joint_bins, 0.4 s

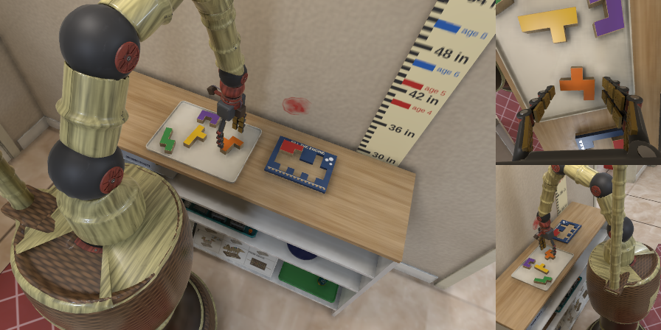R joints 7 26 39 93 0 20 93, 562 -58 65, 0 0 -100, 98 -18 0, 90. Torso joints 285. Base. Camera -177 -385 1010, 56 18 -81, 41 -91 8

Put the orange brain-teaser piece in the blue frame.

128 133 130 125 127 124 132 174 128 128 128 128
